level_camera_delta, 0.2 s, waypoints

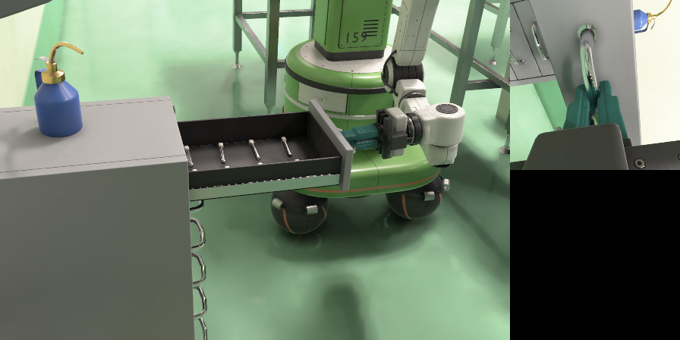R 205 591 1112, -97 8 -23, -8 -100 -1, 11. Camera 1142, 1 51 86, 100 -2 0

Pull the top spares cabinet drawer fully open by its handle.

R503501502501500500517
